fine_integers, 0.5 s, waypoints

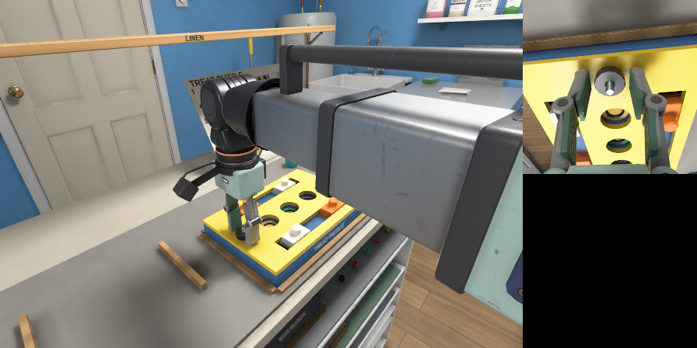R 675 -110 67, 0 0 -100, 100 -7 0, 39. Camera 355 143 387, 64 -61 -46, -71 -71 -4
67456,-11034,6673,22966,21426,33,3858

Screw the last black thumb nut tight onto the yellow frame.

67454,-11042,6682,8607,30213,44,3862
